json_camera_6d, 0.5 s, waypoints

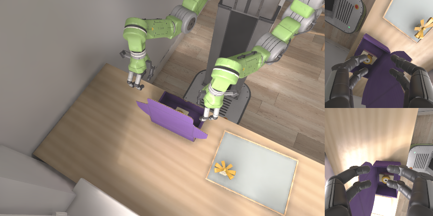R -87 -108 986, 2 63 78, 49 -68 54, 33, tips 19 -25 130, 18 25 131, -18 25 131, -18 -25 131. L 171 8 919, -10 48 87, 6 88 -47, 53, tips 19 34 147, 18 -34 147, -18 -34 147, -18 34 146. Base. Camera 1055, -6 -43 -90
{"right": {"position": [-0.087, -0.108, 0.986], "rotation": [-0.872, -0.368, 0.322, 0.488, -0.684, 0.542], "gripper": 0.033, "thumb": [0.019, -0.025, 0.130], "index": [0.018, 0.025, 0.131], "middle": [-0.018, 0.025, 0.131], "ring": [-0.018, -0.025, 0.131]}, "left": {"position": [0.171, 0.008, 0.919], "rotation": [0.993, -0.007, 0.119, 0.063, 0.879, -0.473], "gripper": 0.053, "thumb": [0.019, 0.034, 0.147], "index": [0.018, -0.034, 0.147], "middle": [-0.018, -0.034, 0.147], "ring": [-0.018, 0.034, 0.146]}, "base": [0.000, 0.000, 0.000]}

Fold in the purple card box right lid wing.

{"right": {"position": [-0.092, -0.042, 0.960], "rotation": [-0.847, -0.337, 0.412, 0.492, -0.789, 0.368], "gripper": 0.034, "thumb": [0.019, -0.025, 0.131], "index": [0.018, 0.025, 0.131], "middle": [-0.018, 0.025, 0.131], "ring": [-0.018, -0.025, 0.131]}, "left": {"position": [0.172, 0.031, 0.885], "rotation": [0.949, 0.315, -0.025, -0.296, 0.857, -0.421], "gripper": 0.053, "thumb": [0.019, 0.035, 0.147], "index": [0.018, -0.034, 0.147], "middle": [-0.018, -0.035, 0.147], "ring": [-0.018, 0.035, 0.146]}, "base": [0.000, 0.000, 0.000]}
